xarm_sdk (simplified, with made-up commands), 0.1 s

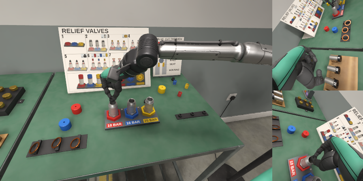R 501 -98 121, 4 3 -100, 82 57 5, 0, tips 15 36 124, 17 56 125, 7 45 63, -10 42 56, -22 41 51. L 521 360 152, 0 0 -100, -51 86 0, 13, tips 17 -27 107, 17 -67 108, 6 -43 74, -10 -41 66, -22 -40 59. Base. Head -22 31. Camera 151 -34 431, 71 -32 -63, -37 -93 6
right.set_servo_cartesian([500.6, -98.1, 121.0, 177.2, -0.1, 125.0])
right.set_gripper_position(0)
right.move_thumb(15.0, 36.5, 124.1)
right.move_index(16.9, 56.3, 125.2)
right.move_middle(6.5, 44.7, 63.2)
right.move_ring(-9.8, 42.4, 55.8)
right.move_little(-21.9, 41.4, 50.6)
left.set_servo_cartesian([521.3, 360.5, 152.4, -180.0, -0.2, -149.5])
left.set_gripper_position(116)
left.move_thumb(17.2, -27.0, 106.6)
left.move_index(17.2, -67.0, 107.9)
left.move_middle(6.3, -43.4, 73.8)
left.move_ring(-9.6, -40.7, 65.7)
left.move_little(-21.7, -39.6, 59.2)
base.move(0.0, 0.0, 0.0)
head.move(-21.8, 30.9)

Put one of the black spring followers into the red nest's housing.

right.set_servo_cartesian([500.4, -99.0, 117.1, 177.2, -0.1, 125.0])
right.move_thumb(16.8, 47.2, 120.8)
right.move_index(18.1, 46.4, 121.6)
right.move_middle(6.5, 44.7, 63.0)
right.move_ring(-9.9, 42.6, 55.6)
right.move_little(-21.3, 41.0, 50.9)
left.set_servo_cartesian([521.3, 360.7, 152.2, -180.0, -0.2, -149.5])
left.move_index(17.0, -66.8, 107.9)
left.move_middle(6.3, -43.6, 73.2)
left.move_ring(-9.6, -40.7, 65.2)
left.move_little(-21.5, -39.6, 59.3)
base.move(0.0, 0.1, 0.0)
head.move(-21.7, 30.9)
